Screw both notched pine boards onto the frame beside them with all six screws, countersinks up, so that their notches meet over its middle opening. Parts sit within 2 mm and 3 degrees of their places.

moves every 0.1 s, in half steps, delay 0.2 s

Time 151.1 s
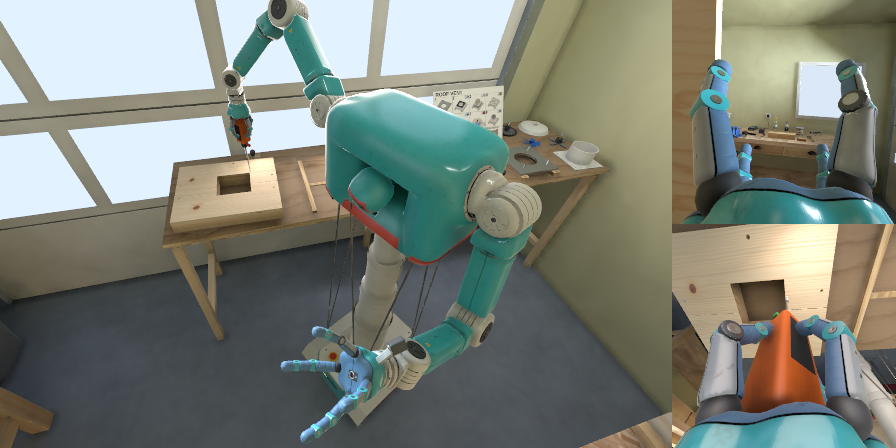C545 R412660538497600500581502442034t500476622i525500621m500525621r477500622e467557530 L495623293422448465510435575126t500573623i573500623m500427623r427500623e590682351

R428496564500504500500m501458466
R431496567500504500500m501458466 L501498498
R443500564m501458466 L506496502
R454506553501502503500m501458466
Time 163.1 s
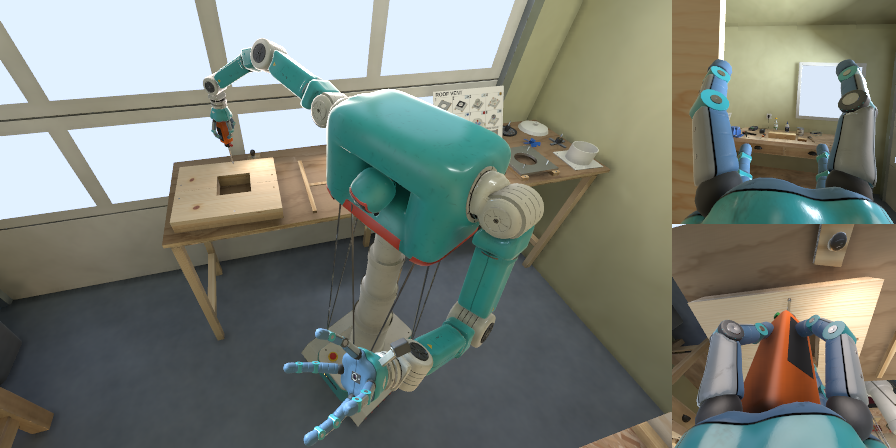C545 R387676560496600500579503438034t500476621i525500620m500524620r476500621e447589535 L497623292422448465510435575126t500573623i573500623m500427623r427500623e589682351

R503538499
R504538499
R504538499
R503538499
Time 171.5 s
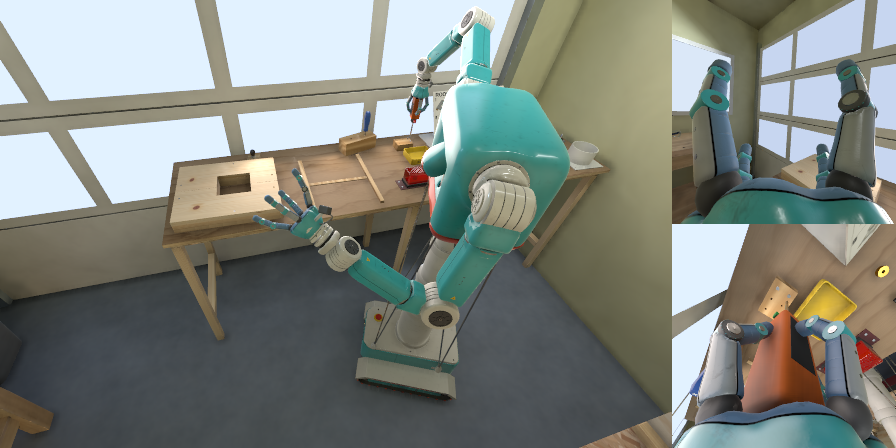C545 R603676629496600501507501400034t500476621i525500621m500525621r477500622e629572581 L468622398424448538564435540126t500573623i573500623m500427623r427500623e572682362

hold
hold
R505500497
R509506499
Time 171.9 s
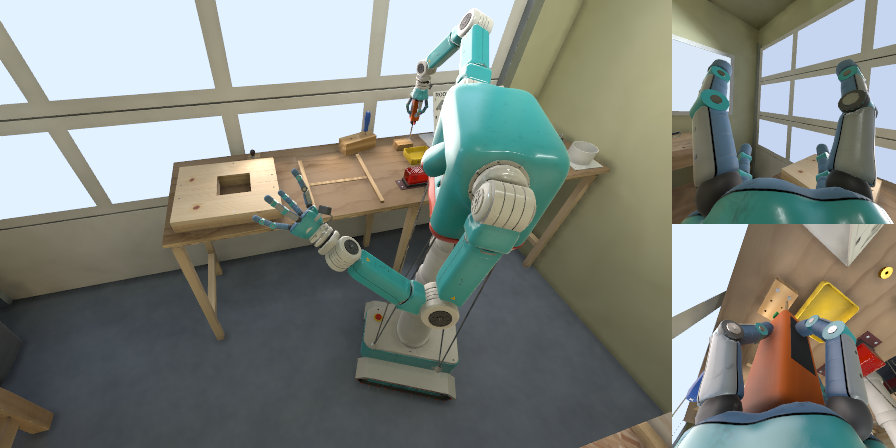C545 R603678630496600501507502400034t500476621i525500621m500525621r477500622e629573582 L468622398424448538564435540126t500573623i573500623m500427623r427500623e572682362

R509508499
R504506499
R502506501
R500506500
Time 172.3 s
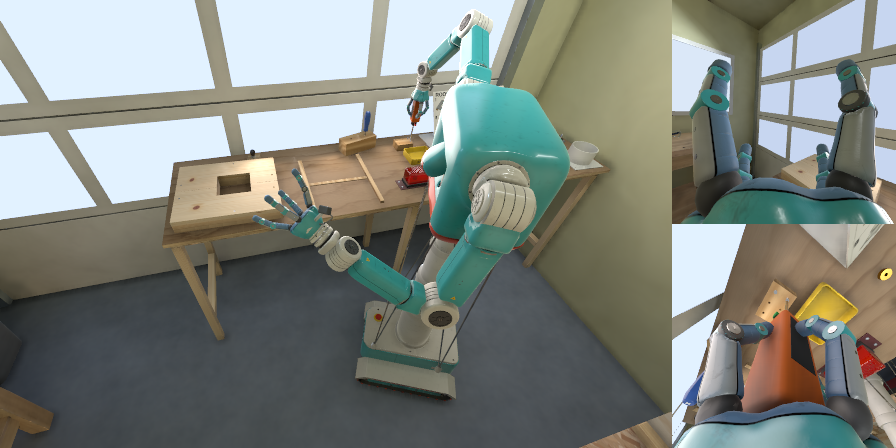C545 R604679629496600501507502400034t500476621i525500621m500525621r477500622e629574582 L468622398424448538564435540126t500573623i573500623m500427623r427500623e572682362

R501504498
R501504498
hold
hold
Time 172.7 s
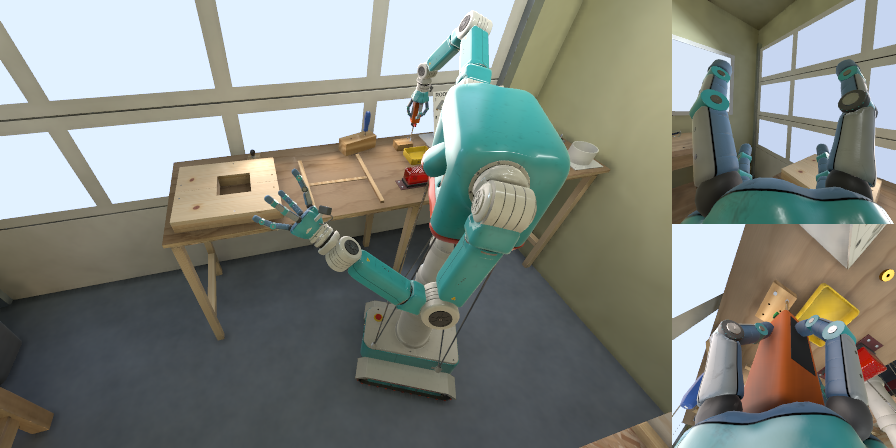C545 R605681630496600502507502400034t500476621i525500621m500525621r477500621e629575583 L468622398424448538564435540126t500573623i573500623m500427623r427500623e572682362

hold
R501496498
R501486498
R500470500
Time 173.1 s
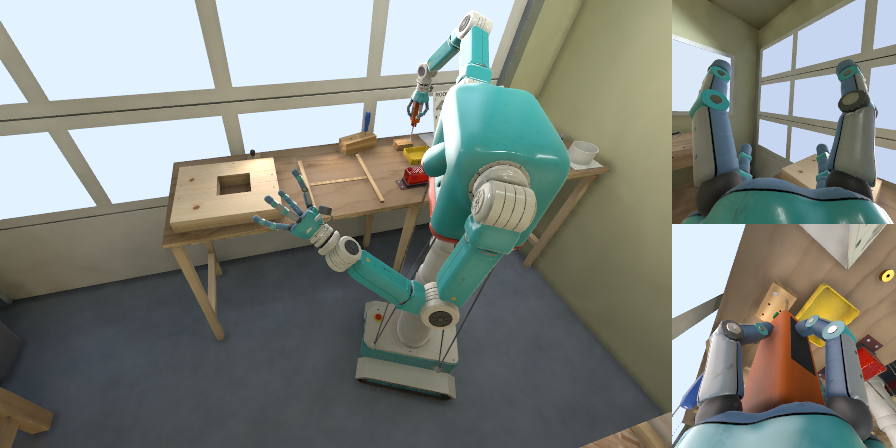C545 R605681630496600502507502400034t500476621i525500621m500525621r477500621e629575583 L468622398424448538564435540126t500573623i573500623m500427623r427500623e572682362

R500452500i458500466m501458467r540500470
R501440498
R500432500
R500430500
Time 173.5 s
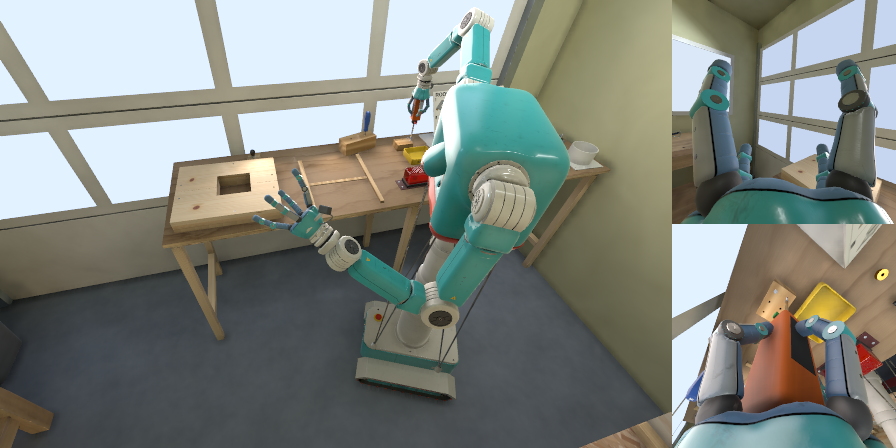C545 R605675629496600501507502400034t500476621i525500621m500525621r477500622e629571581 L468622398424448538564435540126t500573623i573500623m500427623r427500623e572682362

R501434498
R501458498
hold
hold
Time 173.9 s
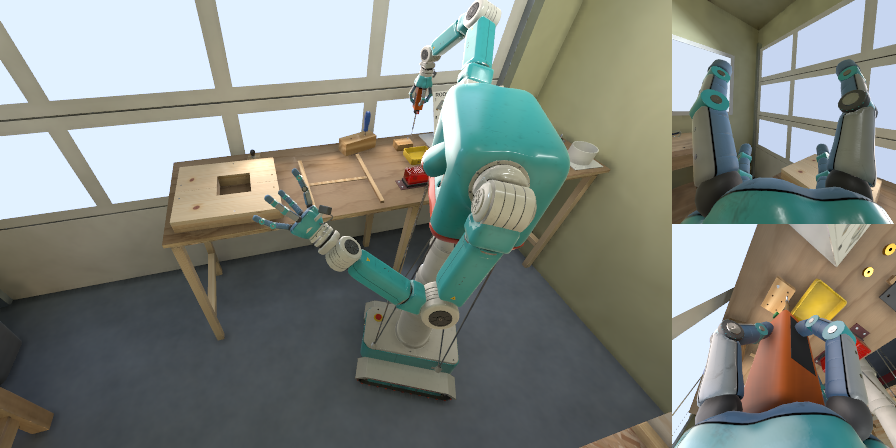C545 R605662629496600502507502400034t500476621i525500621m500525621r477500622e630563576 L468622398424448538564435540126t500573623i573500623m500427623r427500623e572682362

hold
hold
hold
hold
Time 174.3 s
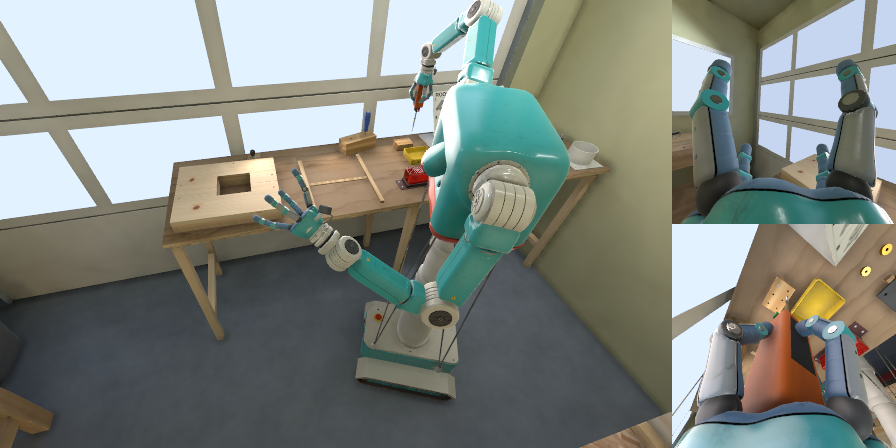C545 R605660630496600501507502400034t500476621i525500621m500525621r477500622e630563576 L468622398424448538564435540126t500573623i573500623m500427623r427500623e572682362

R498496499
hold
R501494498
hold
